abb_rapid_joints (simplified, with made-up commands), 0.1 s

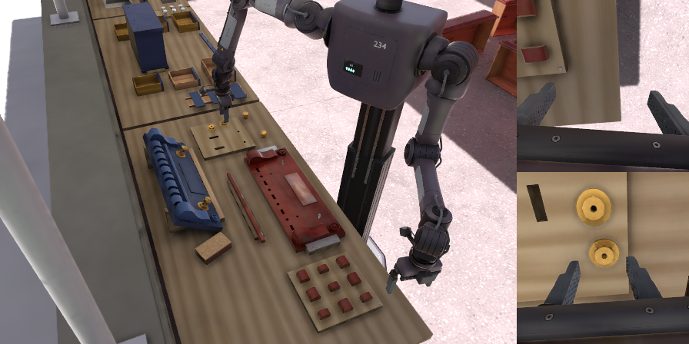R joints 34 97 -116 83 -8 13 -65, 85 -632 64, 0 0 -100, -50 -87 0, 54. L joints 1 -1 29 94 -18 -94 39, 416 378 99, 0 0 -100, -77 64 0, 110. Torso joints 945. Base. Camera 1194 425 1137, -58 -45 -68, -62 79 1
T_ROB_R: MoveAbsJ [34.4,97.2,-116.5,82.6,-8.3,13.2,-65.2], v10, fine, tool0;
T_ROB_R: g_MoveTo 54.4;
T_ROB_L: MoveAbsJ [0.5,-1.2,28.9,93.6,-18.0,-93.7,39.1], v10, fine, tool0;
T_ROB_L: g_MoveTo 110.0;
Set_torso [944.7];
Set_base [0.0,0.0,0.0];

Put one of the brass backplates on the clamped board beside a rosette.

T_ROB_R: MoveAbsJ [33.6,94.5,-117.8,79.9,-6.1,13.5,-63.5], v150, fine, tool0;
T_ROB_L: MoveAbsJ [0.6,-1.2,28.9,93.5,-18.0,-93.7,39.0], v10, fine, tool0;
Set_base [-0.1,-0.1,0.0];
